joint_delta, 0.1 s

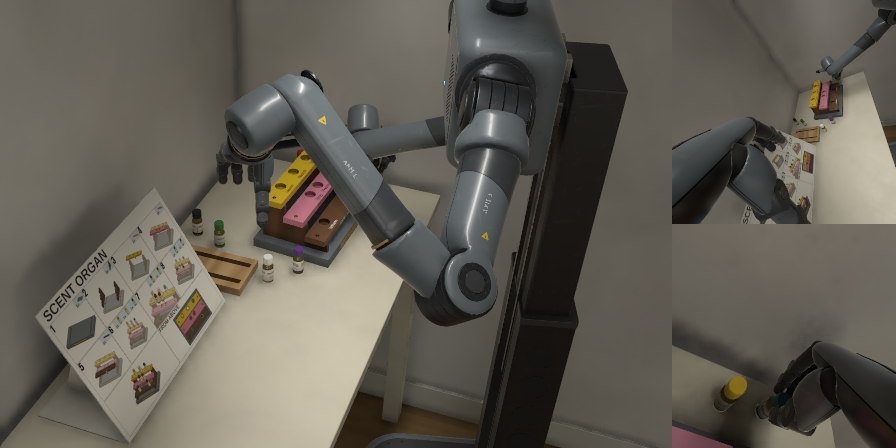R joints -23 15 3 89 -18 -83 118, 244 -510 65, -1 -1 -100, -48 -88 1, 15, tips 16 27 124, 24 58 126, 6 58 126, -13 40 67. L joints 7 59 22 127 101 -99 -28, 431 303 521, 1 0 -100, -36 93 -1, 96, tips 17 13 122, 29 -106 123, 6 -107 125, -18 -107 121. Torso joints 925. Base. Camera 256 1427 1308, 3 -80 -59, -100 -7 4

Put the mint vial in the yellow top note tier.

R500500500499500501500485t502517495i499493497m500495497r500500497
